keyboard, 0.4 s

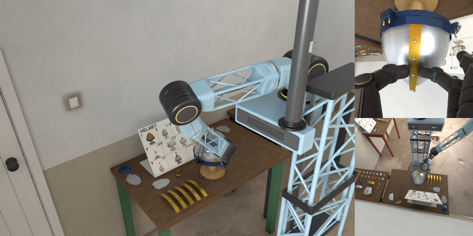R 151 963 1381, -6 52 85, -100 -2 -5, 12, tips 0 -19 158, 30 94 176, 0 16 160, -30 95 176. Base. Camera 1200, -3 49 87, 100 6 0

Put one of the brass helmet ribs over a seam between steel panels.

> a3 f7 l2 x12 middle 0 1 0
